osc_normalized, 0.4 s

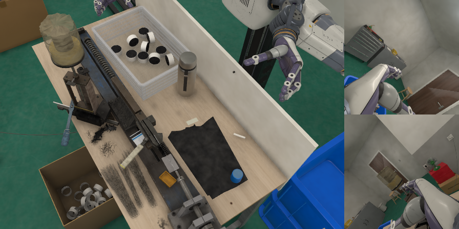R 586 -172 385, 30 95 -9, 95 -29 8, 96, tips 15 -12 123, 21 106 124, 4 106 125, -13 107 122, -28 104 102. L 475 469 574, 99 10 -5, 9 -99 -4, 96, tips 15 12 123, 21 -106 124, 4 -106 125, -13 -107 122, -28 -104 102. Camera 937 765 1163, -30 -46 -84, -85 53 1

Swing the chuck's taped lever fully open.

[-0.001, 0.000, 0.229, 0.000, 0.000, 0.000, -1.00, 0.000, 0.000, 0.000, 0.000, 0.000, 0.000, 0.000, 0.000, 0.000, 0.000, 0.000, 0.000, 0.000, 0.000, 0.000, -0.001, 0.001, 0.226, 0.000, 0.000, 0.000, -1.00, 0.000, 0.000, 0.000, 0.000, 0.000, 0.000, 0.000, 0.000, 0.000, 0.000, 0.000, 0.000, 0.000, 0.000, 0.000]
